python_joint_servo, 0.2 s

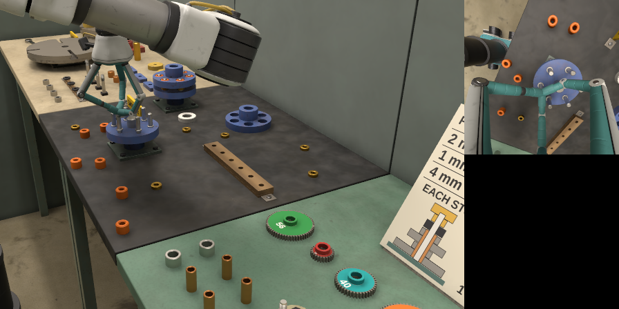R joints 65 27 -85 130 68 -99 117, 380 15 77, 0 0 -100, 96 -28 0, 0, tips 0 -1 164, 5 3 164, -4 3 165. Torso joints 437. Base. Camera -199 -910 524, 64 63 -44, 70 -71 1
arm.servo_j([1.129, 0.466, -1.481, 2.266, 1.187, -1.735, 2.036])
arm.gripper.move(0.000)
arm.move_thumb(0.000, -0.001, 0.164)
arm.move_index(0.005, 0.003, 0.164)
arm.move_middle(-0.004, 0.003, 0.165)
torso.move(0.437)
base.move(0.000, 0.000, 0.000)

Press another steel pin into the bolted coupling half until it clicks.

arm.servo_j([1.096, 0.478, -1.515, 2.246, 1.133, -1.706, 2.012])
arm.gripper.move(0.044)
arm.move_thumb(0.000, 0.024, 0.143)
arm.move_index(-0.026, -0.015, 0.139)
arm.move_middle(0.029, -0.016, 0.138)
